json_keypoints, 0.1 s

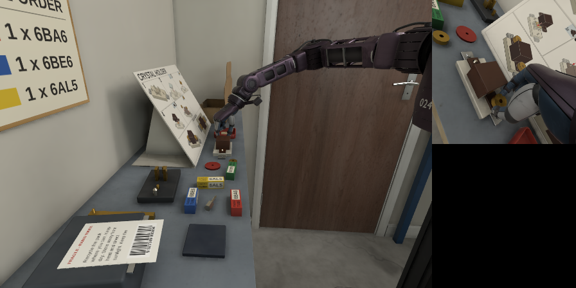R 544 -302 34, 0 0 -100, 87 49 0, 9, tips 13 24 104, 13 56 105, 5 37 53, -9 35 47, -18 35 43. Base. Camera 511 456 310, 7 -93 -37, -100 -8 0
{"arm": {"points": [543.6, -302.0, 154.1, 530.9, -309.1, 34.1, 556.6, -294.7, 34.1], "thumb": [12.6, 24.5, 104.3], "index": [13.1, 55.6, 105.2], "middle": [5.3, 37.5, 52.9], "ring": [-8.7, 35.2, 46.9], "little": [-18.4, 34.9, 42.6]}, "base": [0.0, 0.0, 0.000]}

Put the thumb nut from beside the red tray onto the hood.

{"arm": {"points": [544.6, -301.3, 153.5, 533.8, -304.6, 33.6, 553.1, -299.1, 33.4], "thumb": [13.7, 34.9, 101.3], "index": [14.1, 44.2, 102.1], "ring": [-8.9, 35.4, 46.8], "little": [-18.1, 35.0, 42.4]}, "base": [0.2, -0.1, 0.000]}
